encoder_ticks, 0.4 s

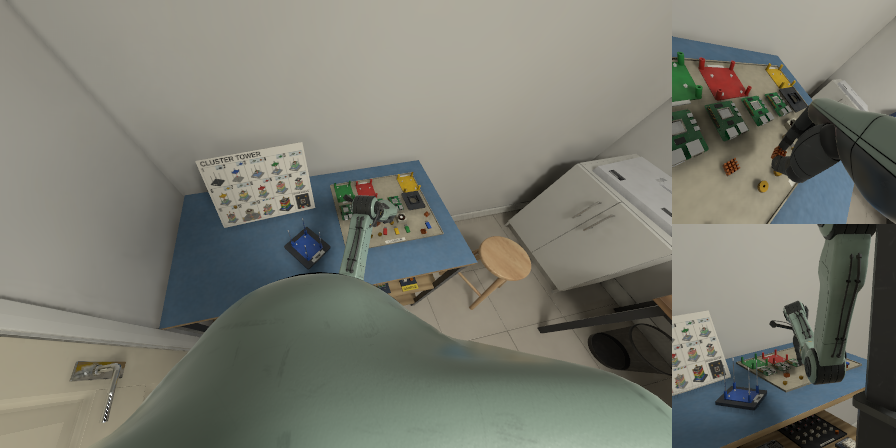R joints 25 11 99 -22 -80 36, 558 -289 75, -1 -1 -100, 46 -89 0, 4, tips 21 40 148, 21 72 150, 8 54 76, -14 52 68. Torso joints 755. Base. Camera 98 -14 870, 52 -11 -85, -20 -98 0
2330,2170,3172,1792,1141,2455,4,21,40,148,21,72,150,8,54,76,-14,52,68,755,0,0,2048

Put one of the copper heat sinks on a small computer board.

2352,2196,3139,1913,1209,2260,0,26,70,137,26,44,138,8,54,76,-14,51,68,755,0,0,2048
